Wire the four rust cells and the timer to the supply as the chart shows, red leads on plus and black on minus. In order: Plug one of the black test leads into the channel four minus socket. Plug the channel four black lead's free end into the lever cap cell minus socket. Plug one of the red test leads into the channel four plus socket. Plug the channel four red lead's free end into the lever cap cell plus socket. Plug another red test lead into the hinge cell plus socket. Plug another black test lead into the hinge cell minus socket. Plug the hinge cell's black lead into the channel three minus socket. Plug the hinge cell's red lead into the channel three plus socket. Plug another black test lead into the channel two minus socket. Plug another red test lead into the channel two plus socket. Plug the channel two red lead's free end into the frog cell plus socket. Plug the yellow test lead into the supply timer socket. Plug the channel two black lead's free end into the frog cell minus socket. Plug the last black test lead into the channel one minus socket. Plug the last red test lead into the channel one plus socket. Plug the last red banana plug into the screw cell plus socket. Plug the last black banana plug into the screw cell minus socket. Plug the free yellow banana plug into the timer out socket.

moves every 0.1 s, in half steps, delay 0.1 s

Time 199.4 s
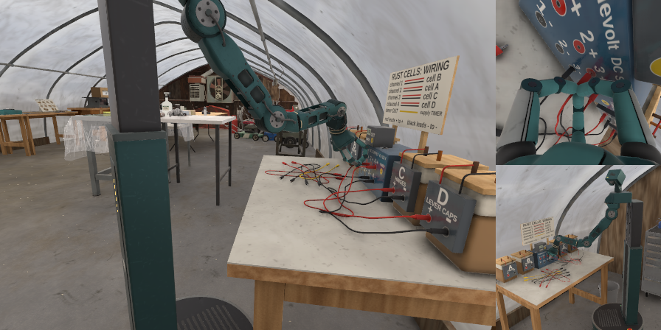C515 R614557483562574475522453414001t500490637i505503634m491505637e521513457

R523496496
R526498496500500497500
R532498494i493496495
R533498493
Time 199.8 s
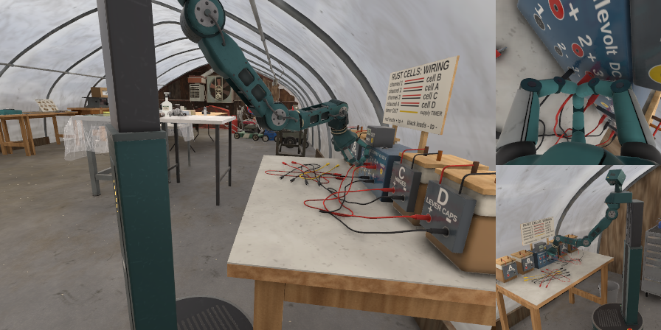C515 R616557483562574475522453414001t500489637i504502633m490506637e523512457

R526498494
hold
R517498496
R509498495
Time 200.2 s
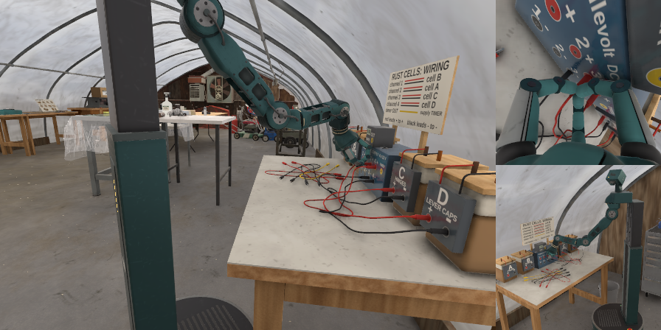C515 R616556483562575476522453414001t500489637i504502633m490506637e524511457

R500500497
R493500498
R493500498
Rt500509494i494497496m510494491
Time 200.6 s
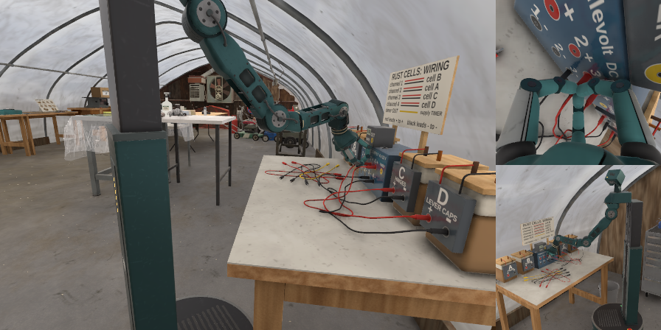C515 R616556483563574475521453414001t500489637i504503634m491505638e522513457

Rt500508495i495497497m509495492
R496500501t500509494i494497496m510494491
hold
Rt500504495i498499497m506496493
R496500498t500496499i507504501m498501497
Rt500490500i513507502m492505498
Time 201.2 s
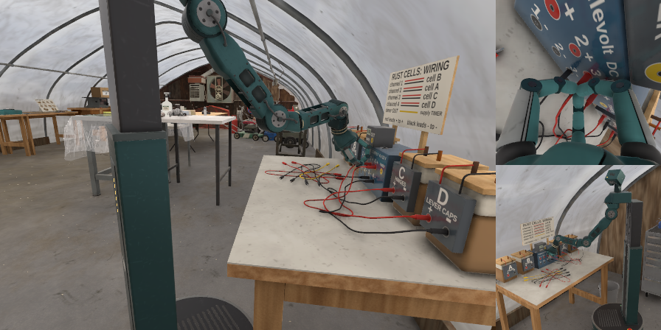C515 R616556483563574475521453414002t500489637i505503634m491505637e522513457

R497500500t500489501m491505500
Rt500492500
Rt500498499i504502501
hold
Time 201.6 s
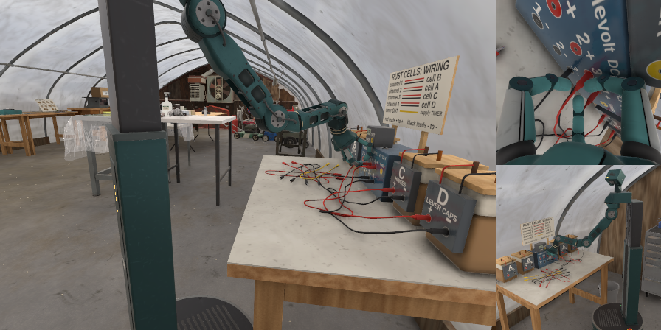C515 R615556483563574475521453414024t500479637i517510636m482510636e522513457

R498496501
R488480505i502501501
R477462509498496501500
R475460511491474502500
R481466511483450501500
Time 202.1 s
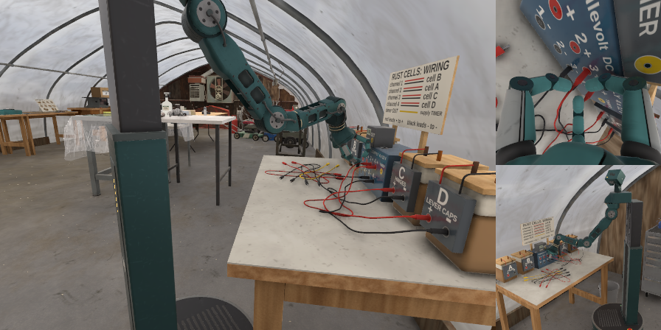C515 R612552484563574476523453415025t500479636i518510637m482510637e521514457

R482476510480440501500
R482484510483436501500
R481492511486434499500
R479496510487432498500
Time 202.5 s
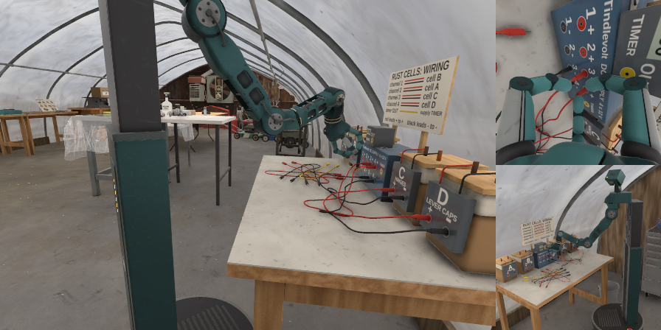C515 R608546487569572495555443439025t500479636i518511637m482510637e520515455

R479496510489432496500
R479496510490434495500
R481498511494434490500
R481498508495434485500
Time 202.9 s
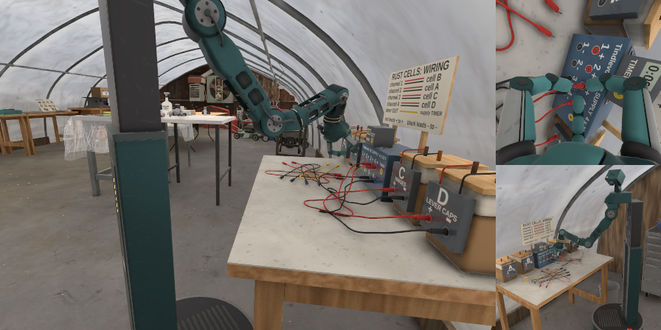C515 R603545490566571525575437479025t500479636i518511637m482510637e520516452

R480498507497434481500
R480498507497436479500
R481498508495436478500
R482500507492436478500
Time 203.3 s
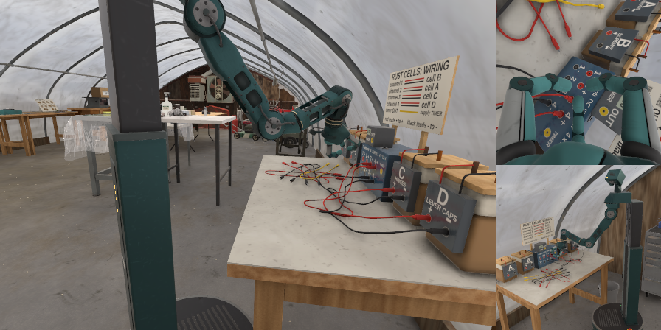C515 R598544493555563554567427517025t500479636i518511637m482510637e518518448

R482502507490434479500
R482502507486434480500
R483502504483436483500
R483504504481436487500
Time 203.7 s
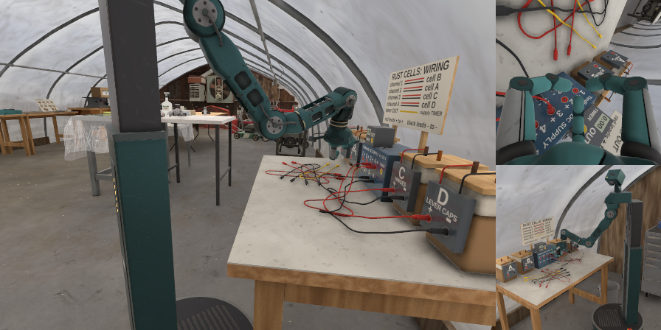C515 R594545494533561572538422549025t500479636i518511637m482510637e520516447

R485504505479436494500
R485504505479438503500
R490502503482452516500
R495500504484466527500
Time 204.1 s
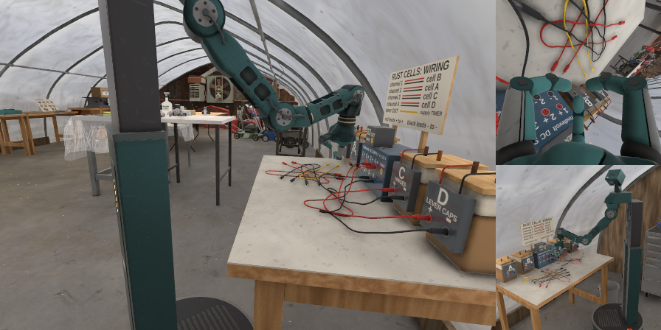C515 R590546495501571571504429571025t500479636i518511637m482510637e528510451

R494498502482470531500
R484498500484460524500
R475498498486448517500
R464498494488440508500
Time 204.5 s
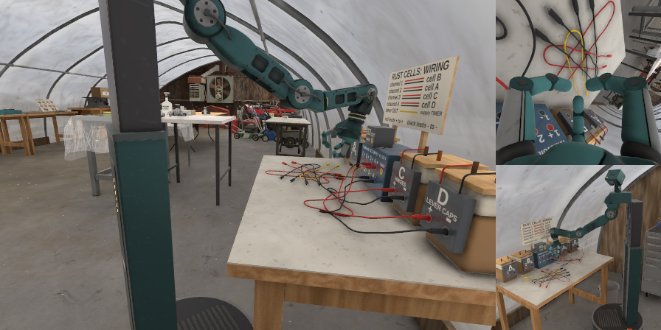C515 R587546495467575557496439579025t500479636i518511637m482510637e541492457

R458498494488434502500
R464502494489432499500
R472502498489432496500
R480506498488434495500
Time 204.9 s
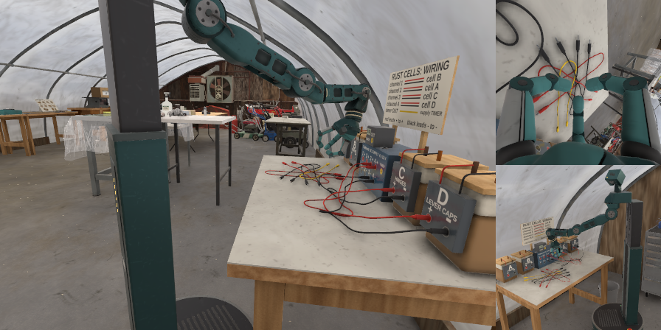C515 R578546493444578528460445573025t500479636i518511637m482510637e543484465

R486510502488434495500
R494514508488432492500
R500518513488432489500
R507522518487434488500
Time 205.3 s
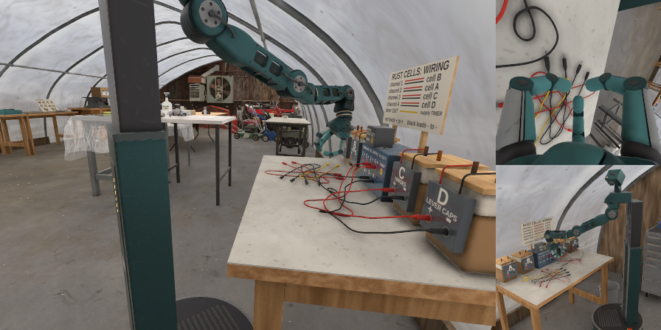C515 R575548492443581490425453548025t500479636i518511637m482510637e538485474

R509524523487438485500
R503520521490442482500
R493516514493450482500
R487512506494464484500
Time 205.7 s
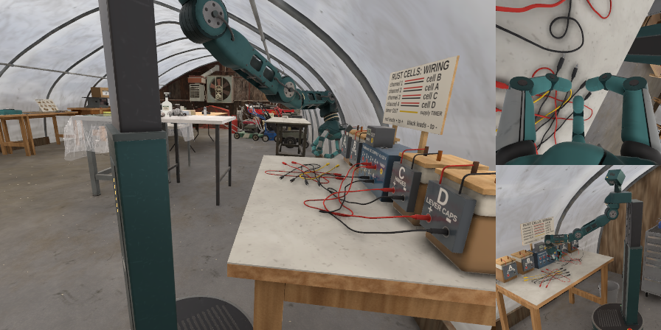C515 R577553496465584459407465510025t500479636i518511637m482510637e529492481

R490508503495476488500
R496504501
R500502500500496500500
hold
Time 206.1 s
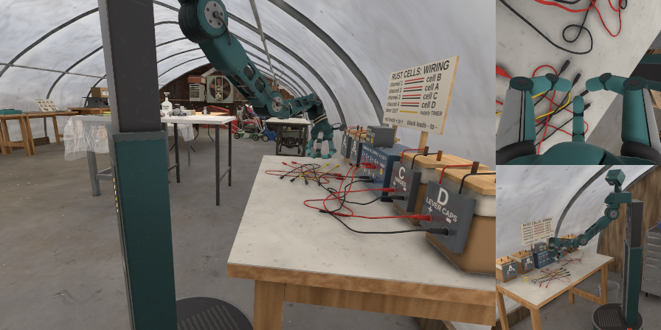C515 R575554497481585451404474492025t500479636i518511637m482510637e520502480

hold
B501500500
B507500500
B515500500
